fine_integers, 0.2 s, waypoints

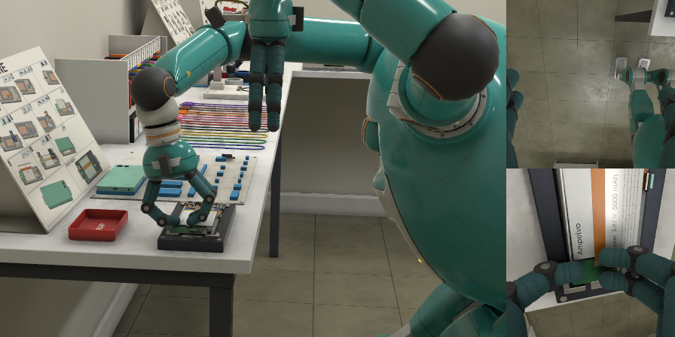R 470 151 788, -22 -1 -98, -98 -1 22, 12, tips 0 -14 129, 12 15 130, -12 15 130. L 321 383 1038, 0 0 -100, 0 -100 0, 126, tips 0 75 145, 12 -74 147, -12 -74 147. Base. Camera 249 1468 1251, 8 -96 -26, -100 -9 2
47022,15060,78833,21117,-20931,-2228,1174,0,-1421,12878,1151,1463,13045,-1151,1462,13033,32052,38255,103828,31402,-5,17,12610,0,7514,14545,1151,-7403,14656,-1151,-7403,14656,0,0,0

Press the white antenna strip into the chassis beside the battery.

47022,15065,78333,21183,-20918,-2289,1226,0,-1570,12951,1152,1441,13036,-1151,1441,13025,32103,38236,103830,31400,-5,15,12610,0,7514,14545,1151,-7403,14656,-1152,-7403,14656,-18,-2,0
